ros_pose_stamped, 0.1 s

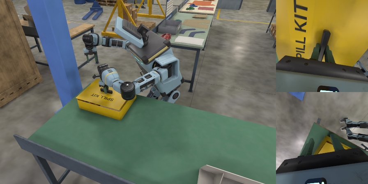R 478 -329 249, -1 0 -100, -99 10 1, 55. L 463 20 125, 0 0 -100, -74 -67 0, 18. Base. Camera 734 1222 996, -34 -73 -59, -90 43 -1
right_pose: {position: {x: 0.4776, y: -0.3285, z: 0.2488}, orientation: {x: 0.670, y: -0.742, z: -0.004, w: 0.004}}
right_gripper: {position: 0.0554}
left_pose: {position: {x: 0.4631, y: 0.0201, z: 0.1248}, orientation: {x: 0.915, y: -0.404, z: -0.001, w: 0.001}}
left_gripper: {position: 0.0179}
base: {forward: 0.0000, left: 0.0000, turn_left: 0.000}

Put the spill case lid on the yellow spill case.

right_pose: {position: {x: 0.4771, y: -0.3283, z: 0.2490}, orientation: {x: 0.670, y: -0.742, z: -0.004, w: 0.004}}
left_pose: {position: {x: 0.4584, y: 0.0222, z: 0.1223}, orientation: {x: 0.915, y: -0.404, z: -0.001, w: 0.001}}
left_gripper: {position: 0.0013}
base: {forward: 0.0000, left: 0.0001, turn_left: 0.000}
